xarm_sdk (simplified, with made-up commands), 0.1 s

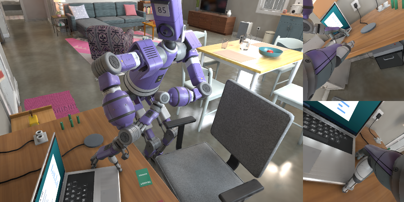R 321 -592 764, -1 0 -100, -74 -68 0, 96, tips 16 -13 123, 20 110 123, 4 106 125, -13 107 121. L 235 -311 755, -1 -17 -99, -16 97 -17, 30, tips 55 -104 75, 27 -143 97, 4 -153 102, -18 -145 97. Camera 865 -850 1472, -62 59 -52, 68 74 3
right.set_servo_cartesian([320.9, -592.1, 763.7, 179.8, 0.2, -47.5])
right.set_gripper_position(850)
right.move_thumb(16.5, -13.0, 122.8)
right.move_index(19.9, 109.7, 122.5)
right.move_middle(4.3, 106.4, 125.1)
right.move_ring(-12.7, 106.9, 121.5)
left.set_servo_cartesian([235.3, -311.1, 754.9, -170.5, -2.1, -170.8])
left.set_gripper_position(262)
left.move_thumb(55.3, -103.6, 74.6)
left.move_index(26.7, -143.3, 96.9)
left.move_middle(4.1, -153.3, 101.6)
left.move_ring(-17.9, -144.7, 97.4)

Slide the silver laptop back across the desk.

right.set_servo_cartesian([322.0, -619.4, 763.8, 179.5, -0.1, -43.0])
right.set_gripper_position(810)
right.move_thumb(21.5, -0.6, 126.1)
right.move_index(29.9, 104.7, 124.5)
right.move_middle(3.9, 105.8, 125.6)
right.move_ring(-12.5, 106.2, 121.7)
left.set_servo_cartesian([235.7, -311.9, 754.4, -170.6, -2.1, -170.8])
left.set_gripper_position(265)
left.move_thumb(55.4, -103.6, 74.6)
left.move_index(27.0, -143.4, 97.3)
left.move_middle(4.1, -153.5, 102.4)
left.move_ring(-17.8, -144.7, 97.4)
